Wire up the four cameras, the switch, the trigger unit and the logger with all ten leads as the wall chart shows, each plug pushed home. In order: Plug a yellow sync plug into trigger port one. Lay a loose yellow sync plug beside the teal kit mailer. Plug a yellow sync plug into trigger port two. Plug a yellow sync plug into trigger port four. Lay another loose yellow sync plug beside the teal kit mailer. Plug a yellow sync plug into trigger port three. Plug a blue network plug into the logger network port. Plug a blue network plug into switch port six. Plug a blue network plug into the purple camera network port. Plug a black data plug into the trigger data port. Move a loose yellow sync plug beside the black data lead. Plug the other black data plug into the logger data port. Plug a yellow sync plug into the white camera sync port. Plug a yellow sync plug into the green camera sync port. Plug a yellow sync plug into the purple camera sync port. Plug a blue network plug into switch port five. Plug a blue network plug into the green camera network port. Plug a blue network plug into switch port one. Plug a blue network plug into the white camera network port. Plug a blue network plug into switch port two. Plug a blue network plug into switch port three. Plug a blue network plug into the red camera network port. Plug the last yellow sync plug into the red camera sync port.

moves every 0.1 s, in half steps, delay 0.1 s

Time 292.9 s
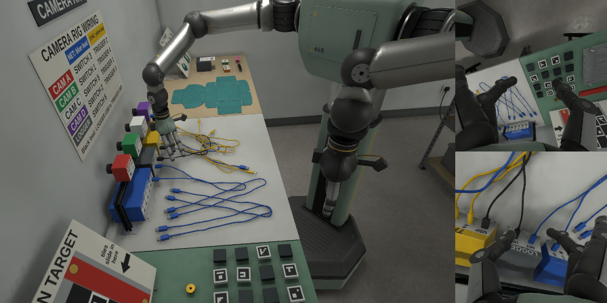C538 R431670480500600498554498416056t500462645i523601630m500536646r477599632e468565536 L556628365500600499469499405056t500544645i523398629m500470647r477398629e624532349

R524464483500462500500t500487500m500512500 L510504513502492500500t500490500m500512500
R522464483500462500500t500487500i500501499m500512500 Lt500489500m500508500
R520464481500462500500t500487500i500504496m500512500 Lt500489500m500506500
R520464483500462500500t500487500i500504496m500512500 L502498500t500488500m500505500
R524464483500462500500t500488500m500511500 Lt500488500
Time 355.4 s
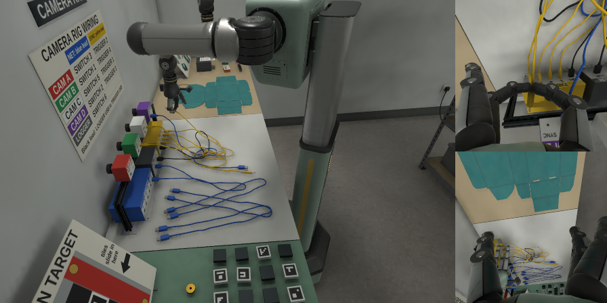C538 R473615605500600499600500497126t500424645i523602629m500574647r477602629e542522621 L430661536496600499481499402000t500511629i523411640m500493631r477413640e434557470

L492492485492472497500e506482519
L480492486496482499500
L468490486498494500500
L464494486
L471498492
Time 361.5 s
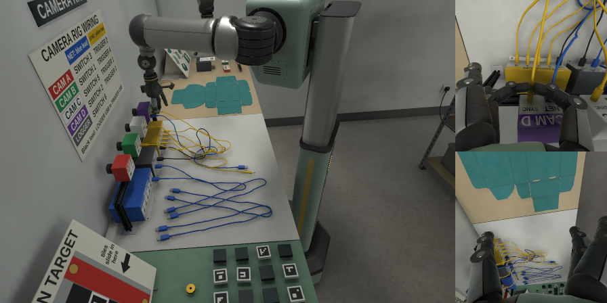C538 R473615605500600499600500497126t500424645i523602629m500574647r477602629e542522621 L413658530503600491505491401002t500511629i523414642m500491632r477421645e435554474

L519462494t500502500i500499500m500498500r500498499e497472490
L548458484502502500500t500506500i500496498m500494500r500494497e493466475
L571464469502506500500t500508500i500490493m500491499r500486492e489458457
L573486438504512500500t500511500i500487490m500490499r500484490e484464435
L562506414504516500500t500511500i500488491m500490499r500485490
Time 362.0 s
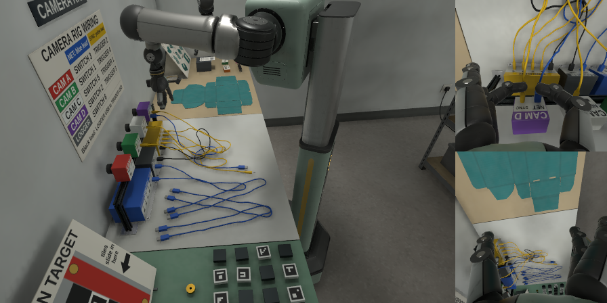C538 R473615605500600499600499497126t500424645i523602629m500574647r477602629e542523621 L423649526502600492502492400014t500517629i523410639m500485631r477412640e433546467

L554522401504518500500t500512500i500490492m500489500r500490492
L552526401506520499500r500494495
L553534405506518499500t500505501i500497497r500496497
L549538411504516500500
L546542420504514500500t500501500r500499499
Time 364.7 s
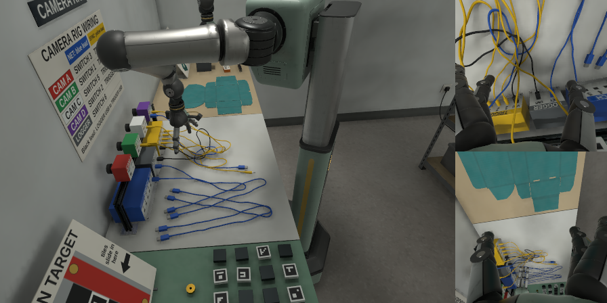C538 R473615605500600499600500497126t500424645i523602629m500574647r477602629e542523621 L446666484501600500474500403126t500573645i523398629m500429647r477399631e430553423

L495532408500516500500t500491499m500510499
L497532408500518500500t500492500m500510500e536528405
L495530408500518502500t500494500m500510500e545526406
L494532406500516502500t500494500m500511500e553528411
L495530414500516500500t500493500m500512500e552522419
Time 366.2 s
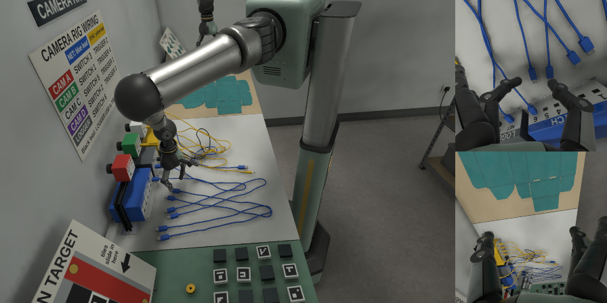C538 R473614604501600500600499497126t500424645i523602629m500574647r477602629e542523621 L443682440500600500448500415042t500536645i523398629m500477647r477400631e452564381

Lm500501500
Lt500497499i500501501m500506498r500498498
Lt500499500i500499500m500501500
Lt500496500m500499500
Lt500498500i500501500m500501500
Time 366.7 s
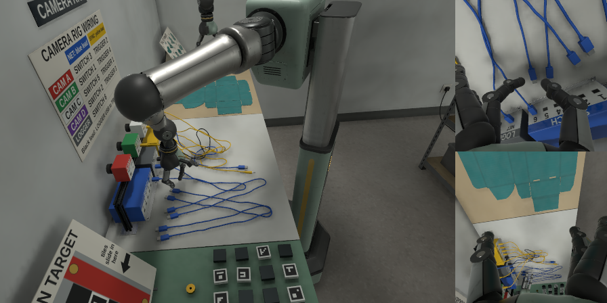C538 R473614604500600500600499497126t500424645i523602629m500574647r477602629e542523621 L443682439500600500448500415026t500526645i523398629m500482646r477400632e452564381

Lt500495499i500503502m500507498r500499499
Lt500498500i500499499m500499500r500497497
Lt500498500m500501500
Lm500495501
Lm500497501r500497498
Li500496496
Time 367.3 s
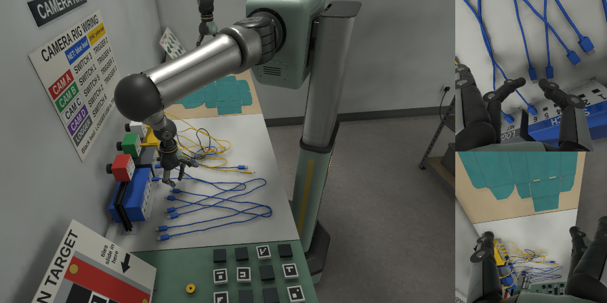C538 R473614604500600500600500497126t500424645i523602629m500574647r477602629e542523621 L443682439500600500448500415021t500522645i523400632m500483646r477401633e452564381

Lr500496496
hold
Li500498498r500498498
hold
hold
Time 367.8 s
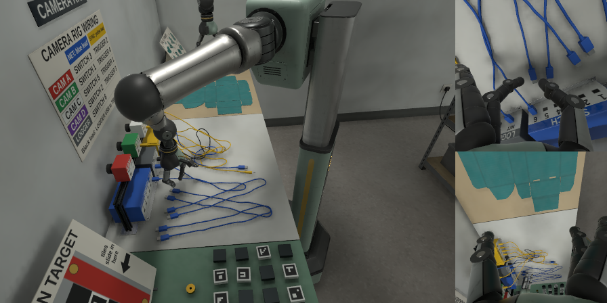C538 R473614604500600500600499497126t500424645i523602629m500574647r477602629e542523621 L443682439500600500448500415023t500522645i523401632m500480646r477397629e452564381

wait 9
L502500502
hold
hold
hold
L500516498
L500532498
L500536498498502500500e490522515
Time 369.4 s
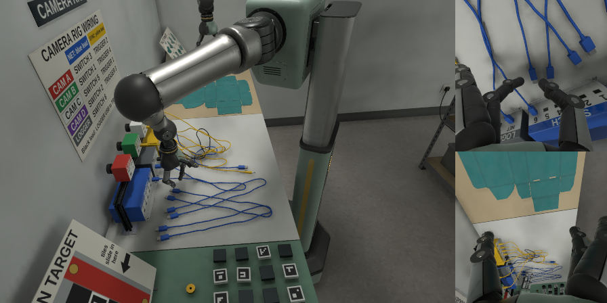C538 R473614604500600500600500497126t500424645i523602629m500574647r477602629e542523621 L443682440500600500448500415023t500522645i523401632m500480646r477397629e451565381

L500530500e493522511
L502526500500500500500e493516511
L502522500
L502518500
L502516498
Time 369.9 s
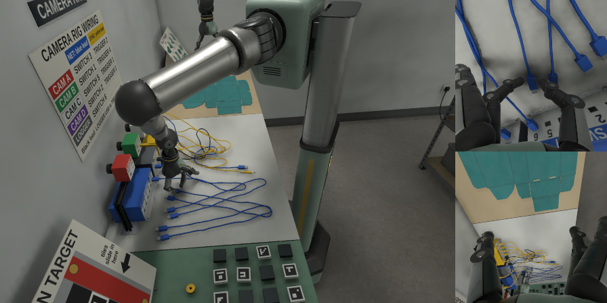C538 R473614604500600500600499497126t500424645i523602629m500574647r477602629e542523621 L442692439500600499447500415023t500522645i523401632m500480646r477397629e449569384

L502510500
hold
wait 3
Lt500497500m500503500
Lt500496500m500504500
hold
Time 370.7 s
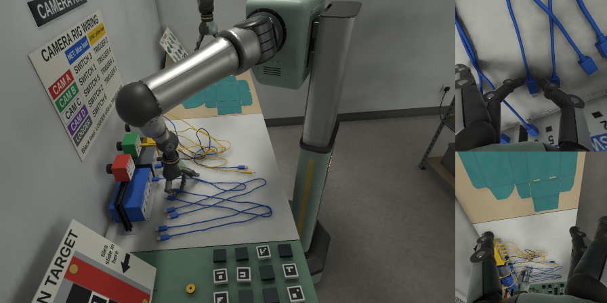C538 R473614604500600500600500497126t500424645i523602629m500574647r477602629e542523621 L442694439500600499447500415022t500521645i523401632m500481646r477397629e449570385

Lt500496500m500504500
Lt500496500m500504500
Lt500496500m500501500
Lt500496499i500498498m500507498r500502501
Lt500491496i500501500m500515493r500505504
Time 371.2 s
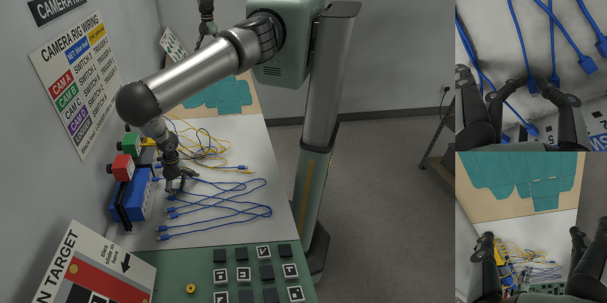C538 R473614604500600500600500497126t500424645i523602629m500574647r477602629e542523621 L442694439500600499447500415014t500517645i523401632m500485647r477397629e449570385

Lt500487494i500504503m500522489r500506505
Li500505504m500520490r500506505
L500488500t500487495i500504503m500521491r500506505
L498472502i500503502r500507505
L494462503500496500500r500507504
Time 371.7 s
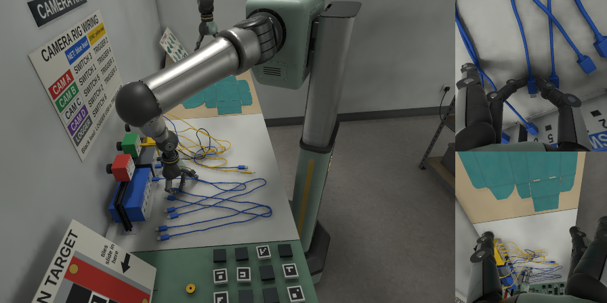C538 R473614604501600500600499497126t500424645i523602629m500574647r477602629e542523621 L442693439500600499447500415011t500516644i523409639m500487646r477406636e449570385

L493468505500488500500i500501500r500507504
L483472508500478500500r500507504
L473472511500470500500
L467472514500466500500r500506503
L469474514500466500500r500506503
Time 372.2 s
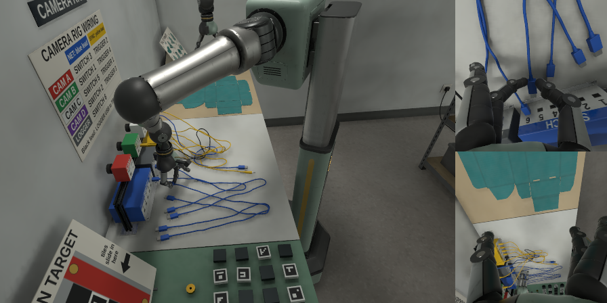C538 R473614604500600500600500497126t500424645i523602629m500574647r477602629e542523621 L437685441500600499464500407011t500516644i523416643m500487646r477416642e449567384

L473488511500470500500
L481514506500474498500r500504502
L482526502500482500500
L482524500
L486514500
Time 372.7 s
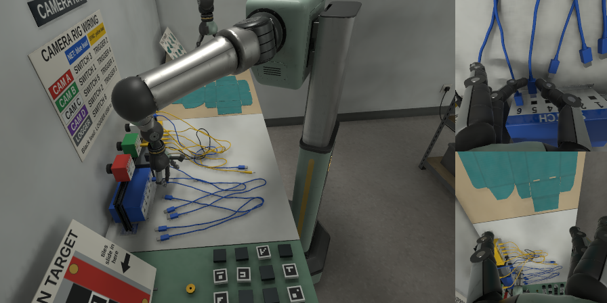C538 R473614604500600500600499497126t500424645i523602629m500574647r477602629e542523621 L430686443501600499486500401011t500516644i523416643m500487646r477422645e447568387

L494504501500500500500
hold
hold
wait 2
L500498498
L494498499e493494509
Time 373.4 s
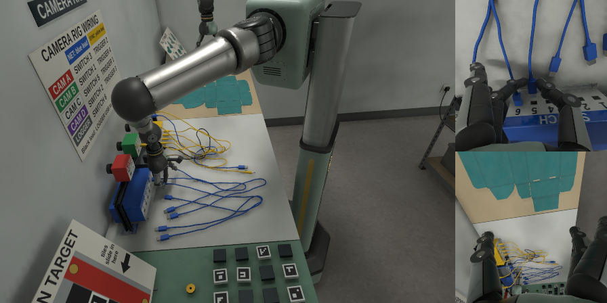C538 R473614604500600500600500497126t500424645i523602629m500574647r477602629e542523621 L429688444501600499486500401011t500516644i523416643m500487646r477422645e446569388

L490498499
L490498501502502500500
L492498499
L492498497
L492498499
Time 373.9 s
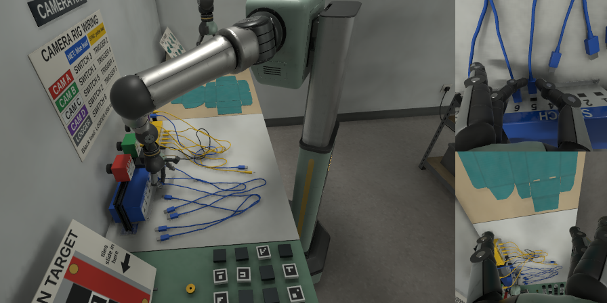C538 R473614604501600500600499497126t500424645i523602629m500574647r477602629e542522621 L426688443501600500485500401011t500516644i523416643m500487646r477422645e445568389

L492498501
L490498499
L490498499
L490498499
hold
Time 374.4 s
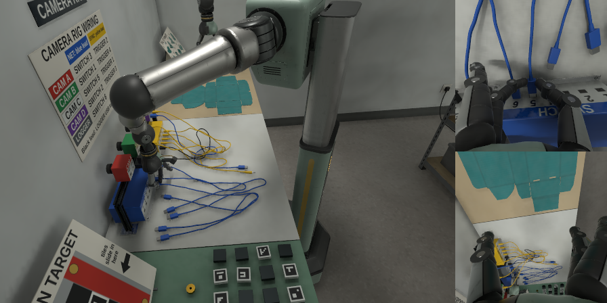C538 R473614604500600500600500497126t500424645i523602629m500574647r477602629e542522621 L423688443502600500485500401011t500515644i523416643m500487646r477422645e445568390

L494498501
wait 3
Lt500484493m500525487
Lt500477488m500535479r500499500
L490498503t500476487m500536477
L487498506t500476487m500536477r500500501
L485498506i500495497r500501500
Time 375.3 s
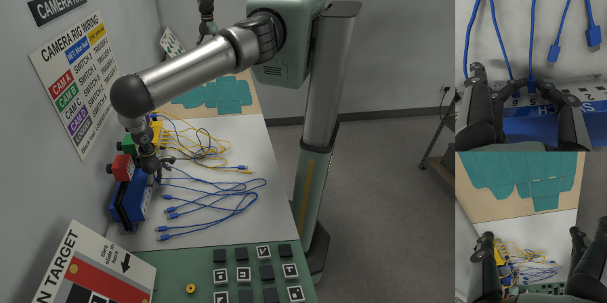C538 R473614604500600500600500497126t500424645i523602629m500574647r477602629e542522621 L422688443502600500485500401009t500515644i523416643m500488646r477421645e445568390

L480498504
L476496505
L475496507
L475496507
hold
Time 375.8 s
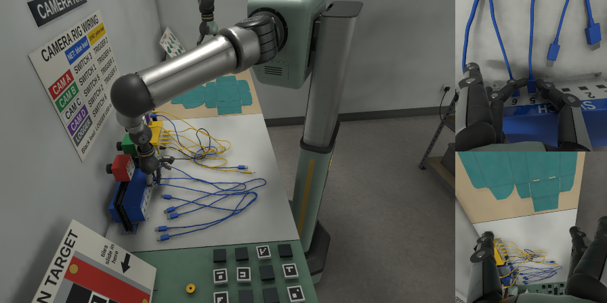C538 R474614604500600500600500497126t500424645i523602629m500574647r477602629e542522621 L422688443503600500485500401009t500515644i523411640m500488646r477422645e444568392

hold
hold
hold
L475498507
L475500507
hold
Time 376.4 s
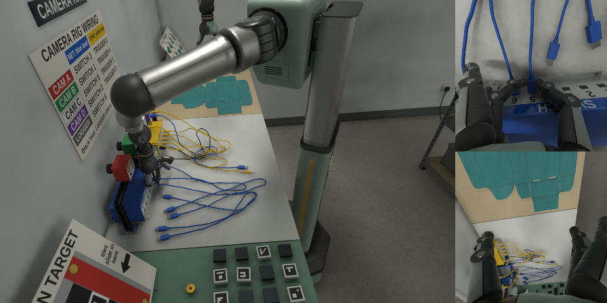C538 R474614604500600499600500497126t500424645i523602629m500574647r477602629e542523621 L421688443503600500485500401009t500515644i523411640m500488645r477422645e444568392

hold
hold
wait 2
L486500504
L492502501t500481491m500529484
L496502500t500494498m500511496
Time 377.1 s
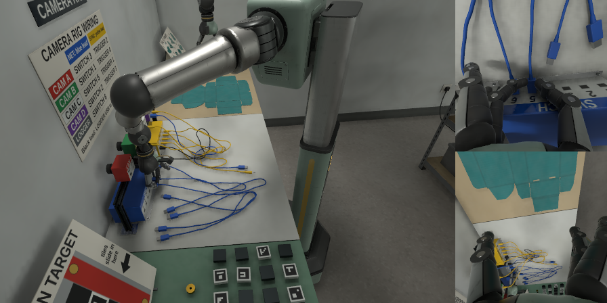C538 R474614604500600499600500497126t500424645i523602629m500574647r477602629e542523621 L421688443503600500485500401009t500515644i523411640m500488646r477422645e444568392

Lt500501500m500500501
L496502500m500499500
L498498500m500501500
L508482501m500500499
L520462501500500500500t500501500i500499499m500498500r500498499
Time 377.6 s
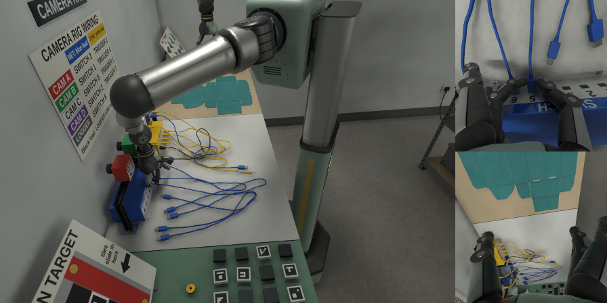C538 R473614604500600499600500497126t500424645i523602629m500574647r477602629e542522621 L421688443501600500485501401013t500517644i523411640m500486646r477422645e444568391

L541440503t500502499m500497499
L553422502t500502500i500494496m500496500r500490495
L538404499500496500500t500502501i500491494m500497501r500487493
L519404492500492500500t500502501i500492494m500498501r500483490
L522442467498488500500i500491493r500486490
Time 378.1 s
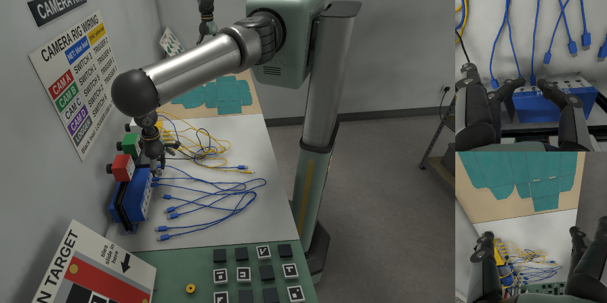C538 R474614604500600500600500497126t500424645i523602629m500574647r477602629e542522621 L429668443501600501487501401019t500519644i523407637m500482646r477411639e450562382

L533492439498484500500m500499500r500490492
L539538427500482500500i500494494
L541562426500484500500t500501500r500497497
L537568429498486500500i500497497r500498499
L531560440500488502500i500498498
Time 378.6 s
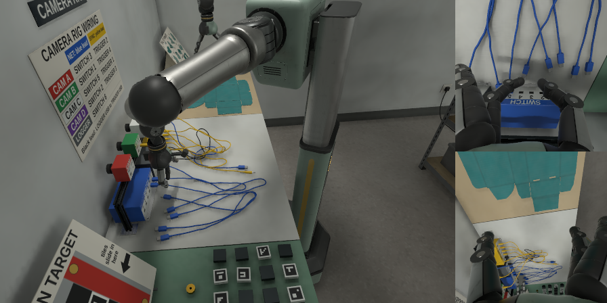C538 R473614604500600500600500497126t500424645i523602629m500574647r477602629e542522621 L438673427500600500501500400021t500520645i523401633m500481646r477399630e463561370

L525544457500490502500
L518530469500492500500
L510514485
Li500495496
hold
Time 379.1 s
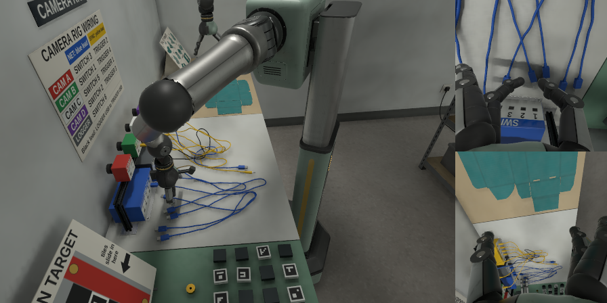C538 R473614604500600500600499497126t500424645i523602629m500574647r477602629e542522621 L443682418500600500508500400021t500520645i523402634m500481646r477397629e469562366

hold
Li500497497
hold
Li500498498
Li500497497
L502502502
L506522503500498502500
L511540507500496502500
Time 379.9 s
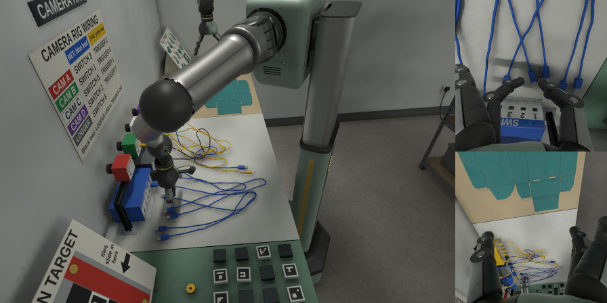C538 R473614604500600500600499497126t500424645i523602629m500574647r477602629e542522621 L443682418500600500508500400021t500520645i523400631m500481646r477398629e469562366

L509542507500496500500
L504536503500496500500e472512522
L500530500
L492522497
L489512491
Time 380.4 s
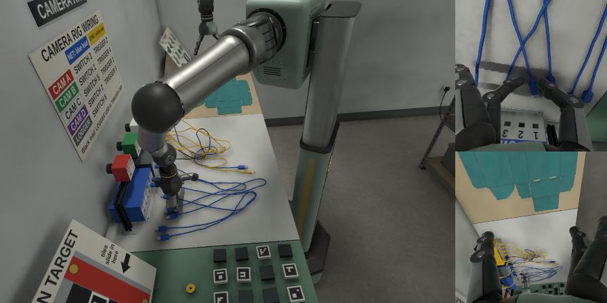C538 R473614604501600500600499497126t500424645i523602629m500574647r477602629e542523621 L443692419499600500512500401021t500520645i523400631m500481646r477398629e463565371

L485504490
L489500495
L496498499
L498498500r500500499
hold
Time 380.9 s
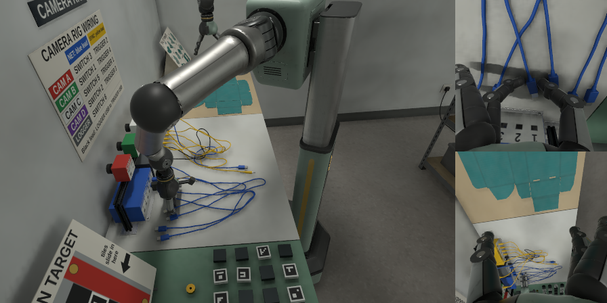C538 R473614604500600500600500497126t500424645i523602629m500574647r477602629e542523621 L441694417500600500511500401021t500520644i523400631m500481646r477398630e462566372

Lr500498498
Lr500497497
Lr500497496
Lr500495494
Lt500499500i500498498m500501500r500496496
Lt500496500m500504500r500497497
Lr500498498
Lt500496500i500497497m500505500
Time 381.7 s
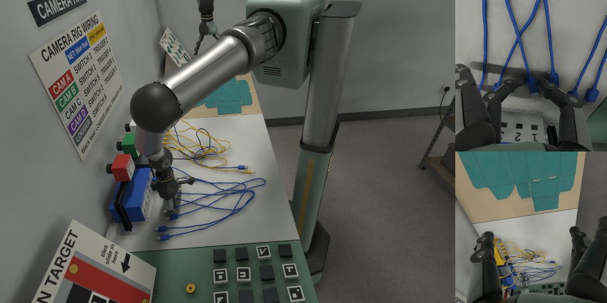C538 R473614604500600500600499497126t500424645i523602629m500574647r477602629e542523621 L441694417500600500511500401017t500518644i523401632m500483646r477400631e462566371

Lt500496500m500505500
Lt500497499i500497497m500506498
Lt500491497i500500499m500515494r500501500
Lt500486494i500503502m500523489r500503503
L502496500t500485494i500505504r500506505
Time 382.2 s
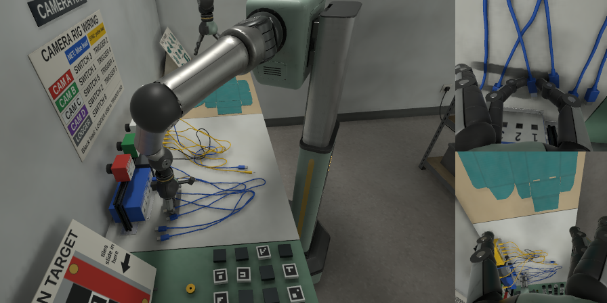C538 R473614604500600500600500497126t500424645i523602629m500574647r477602629e542523621 L440694417499600500511500401012t500516645i523403634m500486646r477402633e462566371

L502480500i500504503r500506505
L504462500i500503502r500507505
L504446500r500506504
L506432501r500504503
L505416509i500499499r500505503
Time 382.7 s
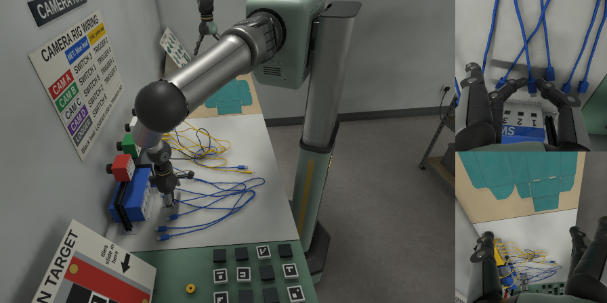C538 R473614604501600500600499497126t500424645i523602629m500574647r477602629e542523621 L441687417499600500511500401011t500515644i523412641m500487646r477409639e466563368

L502408520
L493412543498508498500r500502501
L484424564498516498500r500503501
L476434582500518500500
L474442586500516500500r500504502
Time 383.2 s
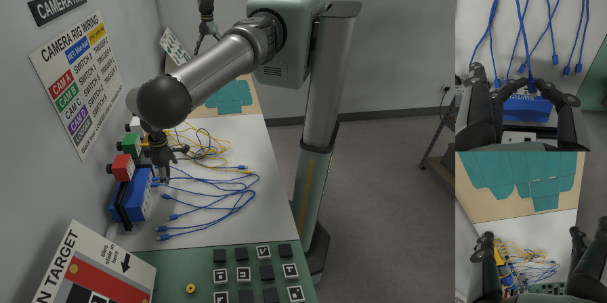C538 R473614604500600500600500497126t500424645i523602629m500574647r477602629e542523621 L439665426499600500506500400011t500515644i523416643m500487646r477414642e468560367

L475444588500516500500r500505502e423484562
L474448586500516500500
L474470582500516500500r500504502
L475496576500514500500
L468510552500508500500
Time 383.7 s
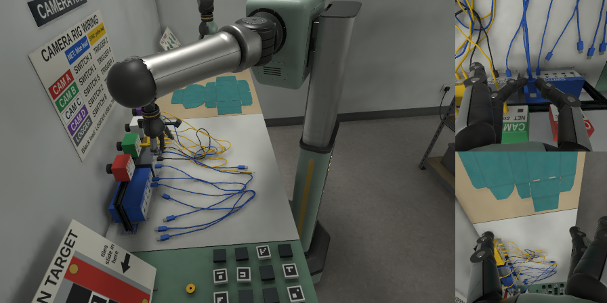C538 R473614604500600500600500497126t500424645i523602629m500574647r477602629e542523621 L430652451499600500489500401011t500515644i523416643m500487646r477421645e450557382

L463510527500504500500
L465504508
L472500499
L486498498
hold
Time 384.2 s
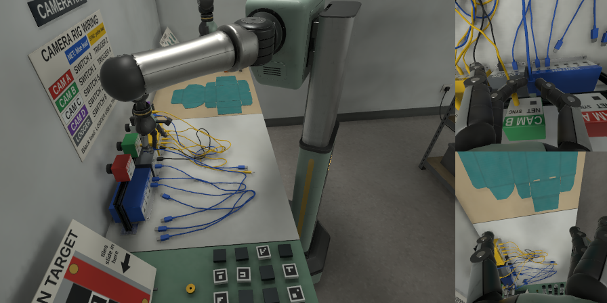C538 R473614604500600500600500497126t500424645i523602629m500574647r477602629e542523621 L421654456500600500486500401011t500515644i523416643m500487646r477422645e443557391

hold
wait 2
L502498500
L500498500
L496498500500502500500
L492498499
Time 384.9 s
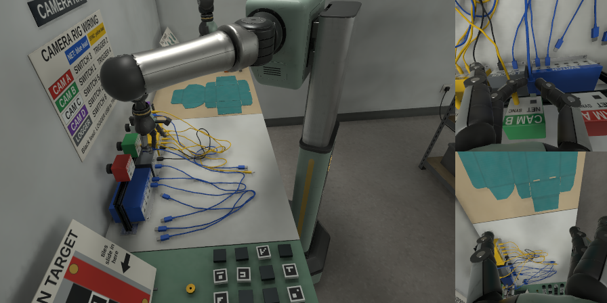C538 R473614604500600500600500497126t500424645i523602629m500574647r477602629e542523621 L421654457499600500486500401011t500515644i523416643m500487646r477422645e443557391

L490498499502504500500
L490500501
L492500499500502498500
L492498499
L492498499
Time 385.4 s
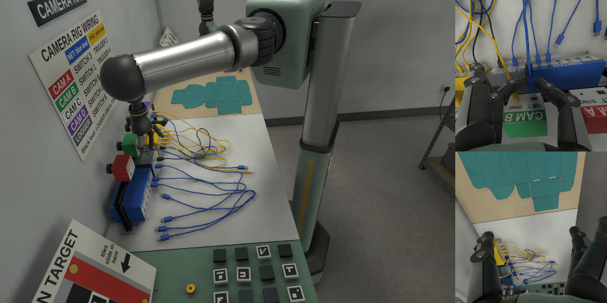C538 R473614604500600500600500497126t500424645i523602629m500574647r477602629e542523621 L418654456500600501484501401011t500515644i523416643m500487646r477422645e443557392

L492498499
L492498499
L492498499
L492500501
hold
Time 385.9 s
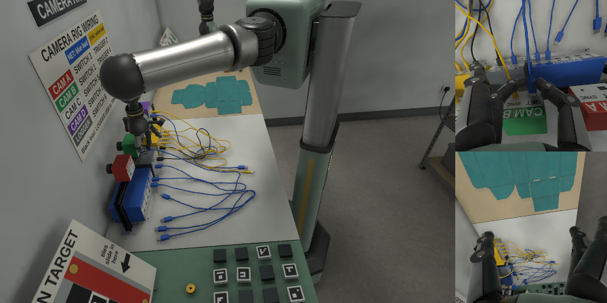C538 R473614604500600500600500497126t500424645i523602629m500574647r477602629e542523621 L416654456501600501483501401011t500515644i523416643m500487646r477422645e442557393

hold
L498498500
hold
hold
hold
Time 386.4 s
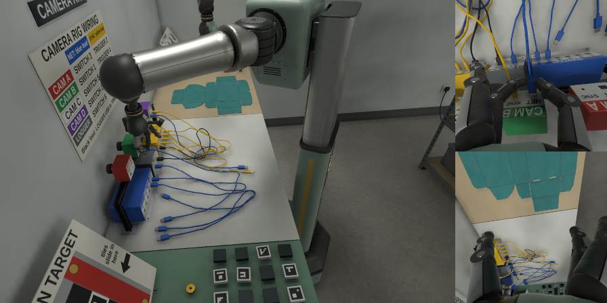C538 R473614604500600499600500497126t500424645i523602629m500574647r477602629e542523621 L415655456501600500484501401011t500515644i523416643m500487646r477422645e442557393

Lt500480490i500495497m500531482r500499499
Lt500475487m500537477
L496498502
L492498503m500537477r500501500
L488496503
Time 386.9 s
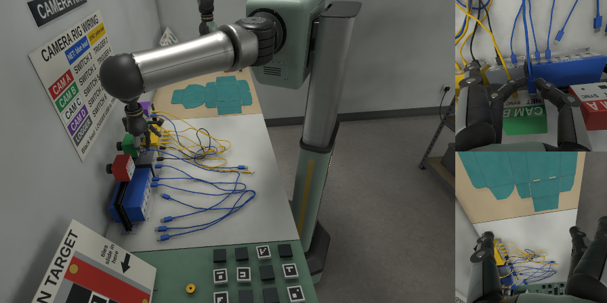C538 R473614604500600500600500497126t500424645i523602629m500574647r477602629e542523621 L415655456501600500484501401010t500515644i523411640m500487646r477421644e442557393

L486496504
L482496504
L480496504
hold
hold
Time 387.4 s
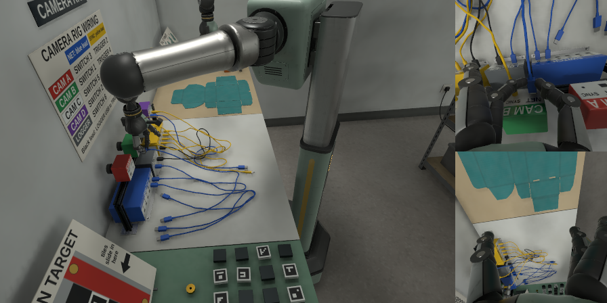C538 R474614604500600499600500497126t500424645i523602629m500574647r477602629e542523621 L414654457502600500484500401010t500515644i523411640m500487646r477423645e441557394

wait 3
L482498504
L480500504
L480500504
hold
hold
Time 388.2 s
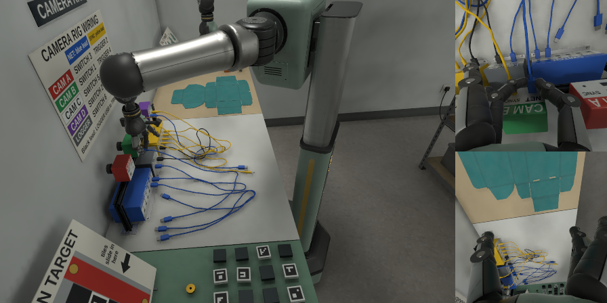C538 R473614604500600500600500497126t500424645i523602629m500574647r477602629e542523621 L413655457502600500484500401010t500515644i523411640m500487646r477423645e441557395

hold
hold
L490498503
L492498501t500481491m500529484
L494498501t500493498m500511496e498492500
L496498500t500501500m500501500
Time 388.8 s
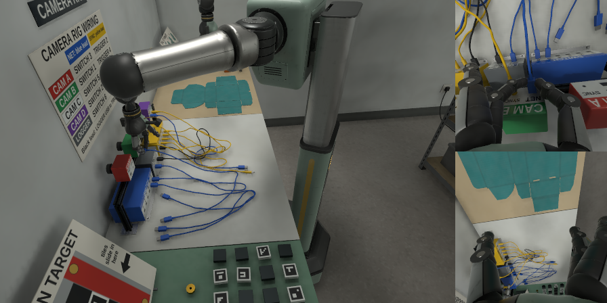C538 R474614604500600499600500497126t500424645i523602629m500574647r477602629e542523621 L413655457501600500484500401010t500515644i523411640m500487646r477423645e441557394

Lm500499500
L498496500t500499500m500501500
L508482501t500499499
L520466500t500501499i500498499m500498499r500497499
Re494500499 L543458493t500504499m500495499e514476480
